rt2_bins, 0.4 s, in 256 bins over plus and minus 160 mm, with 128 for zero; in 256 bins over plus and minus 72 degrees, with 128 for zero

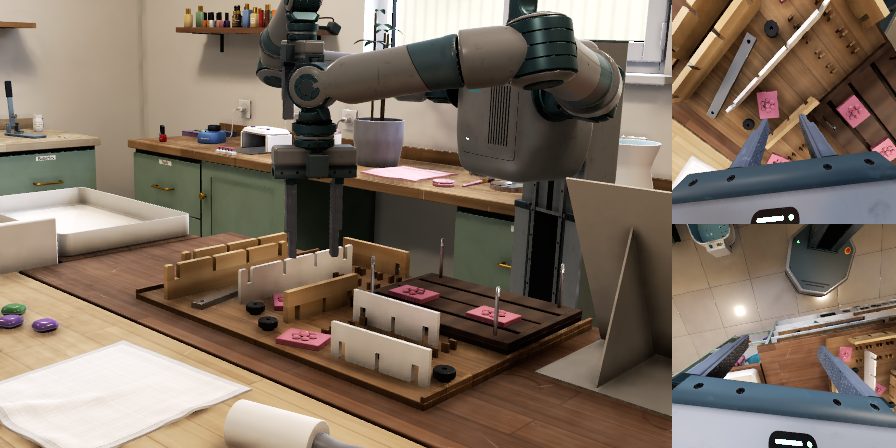R 468 -232 273, 0 0 -100, 0 100 0, 128. L 683 280 108, -1 0 -100, -96 29 1, 56. Base. Camera 1249 1432 425, -46 -87 -21, -89 46 3

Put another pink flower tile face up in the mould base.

0 128 128 128 128 128 128 0 139 117 96 128 128 126 144 128 128 128
